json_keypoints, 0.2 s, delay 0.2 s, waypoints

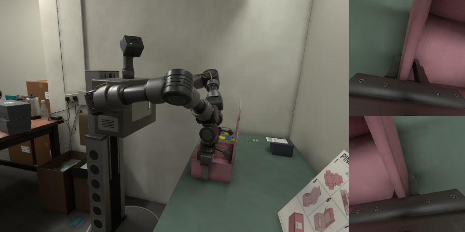R 520 -115 18, -1 2 -100, 5 -100 -2, 9. L 510 130 24, -1 -1 -100, 4 -100 1, 32. Base. Camera 663 -970 493, -33 92 -23, 94 34 3
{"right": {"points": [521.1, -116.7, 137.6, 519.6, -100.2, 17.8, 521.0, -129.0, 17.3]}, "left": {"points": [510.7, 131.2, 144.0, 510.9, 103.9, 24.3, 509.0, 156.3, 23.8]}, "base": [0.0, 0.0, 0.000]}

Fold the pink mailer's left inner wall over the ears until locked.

{"right": {"points": [520.7, -120.8, 133.9, 520.2, -109.1, 14.1, 521.1, -129.1, 13.8]}, "left": {"points": [510.9, 135.2, 143.9, 510.3, 125.3, 23.9, 509.6, 145.3, 23.9]}, "base": [-0.1, 0.0, 0.000]}
